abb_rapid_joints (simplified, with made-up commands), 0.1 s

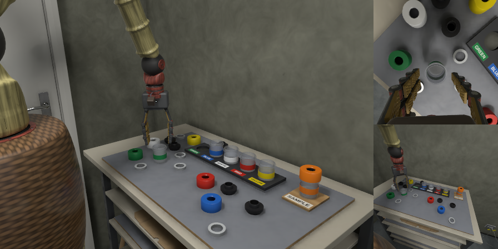R joints -17 29 38 86 0 25 -32, 565 168 953, 1 0 -100, 76 -65 1, 72. Torso joints 412. Base. Camera -14 -751 1360, 58 75 -31, 78 -62 -3
MoveAbsJ [-17.4,29.3,38.1,86.3,-0.3,25.5,-31.5], v10, fine, tool0;
g_MoveTo 71.8;
Set_torso [411.7];
Set_base [0.0,0.0,0.0];

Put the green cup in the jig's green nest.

MoveAbsJ [-17.3,31.5,38.7,85.0,-0.2,24.1,-31.7], v150, fine, tool0;
Set_base [0.1,0.1,0.0];
